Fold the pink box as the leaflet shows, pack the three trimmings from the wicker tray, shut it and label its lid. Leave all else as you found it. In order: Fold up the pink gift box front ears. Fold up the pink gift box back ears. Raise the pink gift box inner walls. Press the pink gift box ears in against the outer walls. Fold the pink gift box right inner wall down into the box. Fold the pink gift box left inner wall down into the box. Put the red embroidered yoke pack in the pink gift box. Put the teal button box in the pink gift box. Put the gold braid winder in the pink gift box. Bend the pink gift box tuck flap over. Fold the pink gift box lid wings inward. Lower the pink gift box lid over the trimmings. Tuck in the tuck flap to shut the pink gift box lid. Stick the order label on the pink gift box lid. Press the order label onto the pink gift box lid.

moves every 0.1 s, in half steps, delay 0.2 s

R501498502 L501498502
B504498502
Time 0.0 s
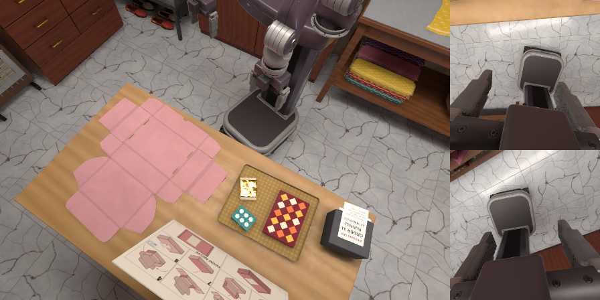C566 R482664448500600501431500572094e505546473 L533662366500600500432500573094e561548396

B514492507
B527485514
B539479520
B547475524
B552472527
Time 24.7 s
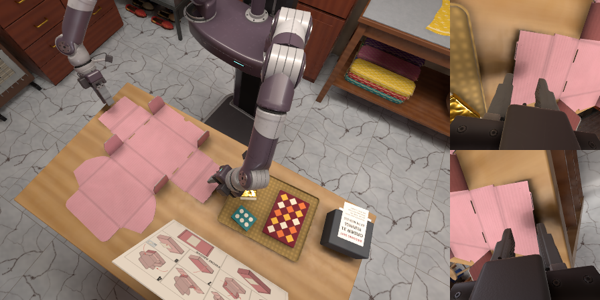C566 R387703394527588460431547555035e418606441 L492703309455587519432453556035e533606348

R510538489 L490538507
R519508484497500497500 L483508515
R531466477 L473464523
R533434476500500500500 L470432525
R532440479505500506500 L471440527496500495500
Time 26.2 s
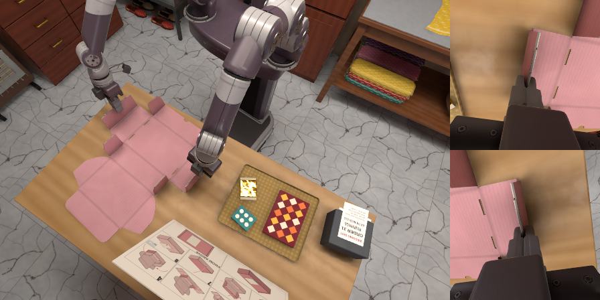C566 R400700383501599483423512562004e434596429 L480700318483599498423488562003e518595361

R502488499 L498488501
R504472498 L498470505
R509456496 L493454508
R519442489 L485442516
R528438480 L475440523
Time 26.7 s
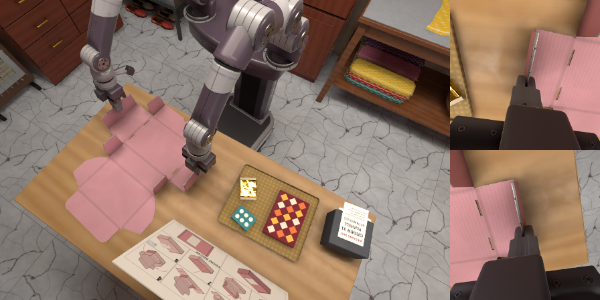C566 R400696382493599490422500563002e439593427 L478696319492599491423500563002e514593365

R540442473 L464444532
R548452467 L454452539
R558466458 L446464545
R560478454 L442476547
R559492455 L442492547
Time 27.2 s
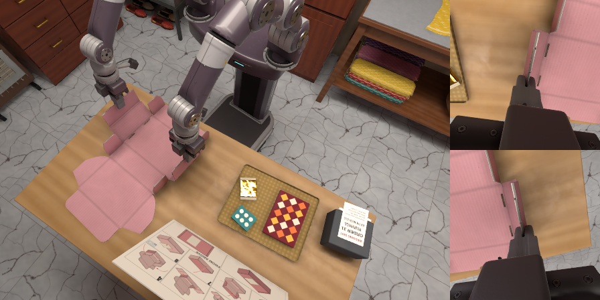C566 R411682374492599491422499563002e448586427 L469682327493599490423501563002e513586374

R555504461 L449504541501498502500
R544512471 L461510534
R529510482497498497540 L473508523502498504540
R502494504495498494540 L500494500505498506540
R477478522491498491540 L525478482507498510540
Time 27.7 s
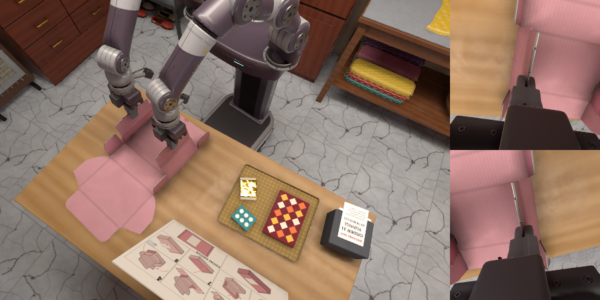C566 R422683365492599491422499563002e453587422 L458683336493599490423501564004e507587378

R466460527483500497540 L535460475501498517540
R471452527479500503540 L532452479493498519536
R482462519486500504515 L523464487492500512500
L510484498
hold
